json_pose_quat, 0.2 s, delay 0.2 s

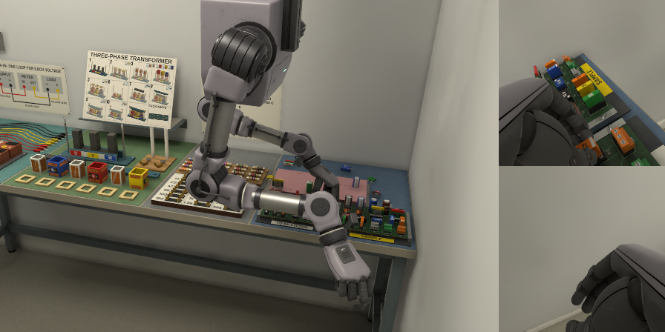R 366 -330 112, 13 -5 -99, 67 -73 13, 17, tips 15 31 124, 22 63 125, 5 62 125, -11 40 66, -27 38 59. L 217 209 41, -1 -20 -98, -100 2 1, 6, tips 16 -36 124, 21 -58 125, 5 -57 125, -12 -43 56, -28 -40 51. Base. Camera 361 -1237 844, -25 87 -42, 96 29 3
{"right": {"position": [0.366, -0.330, 0.112], "rotation": [0.048, 0.929, 0.364, 0.052], "gripper": 0.017, "thumb": [0.015, 0.031, 0.124], "index": [0.022, 0.063, 0.125], "middle": [0.005, 0.062, 0.125], "ring": [-0.011, 0.040, 0.066], "little": [-0.027, 0.038, 0.059]}, "left": {"position": [0.217, 0.209, 0.041], "rotation": [0.072, 0.698, -0.709, 0.067], "gripper": 0.006, "thumb": [0.016, -0.036, 0.124], "index": [0.021, -0.058, 0.125], "middle": [0.005, -0.057, 0.125], "ring": [-0.012, -0.043, 0.056], "little": [-0.028, -0.040, 0.051]}, "base": [0.000, 0.000, 0.000]}

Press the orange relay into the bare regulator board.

{"right": {"index": [0.022, 0.064, 0.125]}, "left": {"position": [0.216, 0.208, 0.037], "gripper": 0.000, "thumb": [0.022, -0.078, 0.099], "index": [0.019, -0.034, 0.113], "middle": [0.005, -0.036, 0.113], "little": [-0.027, -0.040, 0.051]}}
